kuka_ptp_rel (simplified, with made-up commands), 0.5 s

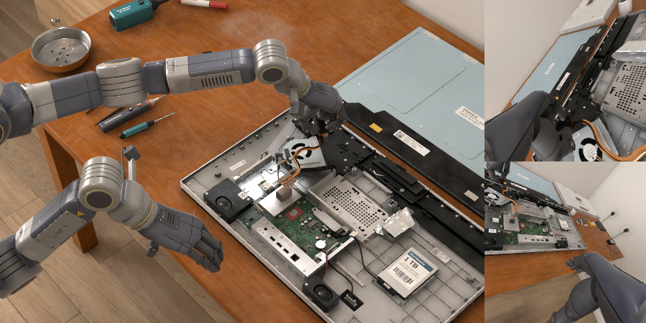R joints -71 56 39 97 -53 -99 6, 463 54 167, 0 0 -100, 100 0 0, 96, tips 15 -12 123, 21 106 124, 4 106 125, -13 107 122, -28 104 102. L joints 36 77 -57 35 49 -61 10, 711 434 90, -3 0 -100, -96 -28 3, 6, tips 18 -32 107, 19 -60 108, 6 -45 62, -11 -42 56, -22 -42 51. Torso joints 475. Camera 660 -754 1363, -7 65 -76, 100 7 -3

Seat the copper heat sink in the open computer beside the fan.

R: PTP_REL {A1 -0.05, A2 -0.03, A3 -0.01, A4 0.00, A5 -0.02, A6 0.01, A7 0.05}
L: PTP_REL {A1 -5.49, A2 -0.29, A3 -0.21, A4 -4.90, A5 -0.96, A6 2.98, A7 1.19}
L: GRIP(0.0)
